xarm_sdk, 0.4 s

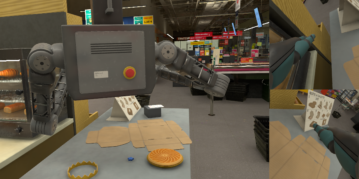R 408 -281 1047, 0 0 -100, 100 1 0, 28, tips 56 104 74, 27 141 100, 5 153 102, -17 145 98. L 525 151 1048, 0 0 -100, -100 1 0, 30, tips 55 -104 75, 27 -143 97, 5 -154 102, -17 -145 97. Base. Camera -894 128 1344, 95 -24 -17, -25 -97 -4
right.set_servo_cartesian([407.8, -280.7, 1046.7, -179.9, 0.0, 90.5])
right.set_gripper_position(249)
right.move_thumb(55.7, 103.9, 74.5)
right.move_index(26.8, 140.8, 100.4)
right.move_middle(4.7, 153.2, 102.1)
right.move_ring(-17.5, 144.8, 97.7)
left.set_servo_cartesian([525.2, 151.4, 1047.6, 179.9, 0.1, -90.5])
left.set_gripper_position(263)
left.move_thumb(55.2, -103.8, 74.8)
left.move_index(26.6, -143.3, 96.7)
left.move_middle(4.7, -153.8, 101.6)
left.move_ring(-17.5, -145.2, 97.4)
base.move(0.0, 0.0, 0.0)

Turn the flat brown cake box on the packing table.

right.set_servo_cartesian([398.8, -315.7, 1009.6, -174.9, 0.8, 100.6])
right.set_gripper_position(250)
right.move_thumb(55.6, 103.7, 73.8)
right.move_index(27.1, 143.4, 96.9)
right.move_middle(4.8, 153.2, 102.1)
right.move_ring(-17.6, 144.0, 97.5)
left.set_servo_cartesian([458.8, 92.9, 1012.3, 175.2, 1.7, -105.2])
left.move_thumb(55.2, -103.9, 74.7)
left.move_index(26.5, -143.4, 96.6)
left.move_middle(4.7, -154.0, 100.9)
left.move_ring(-17.3, -144.6, 97.0)
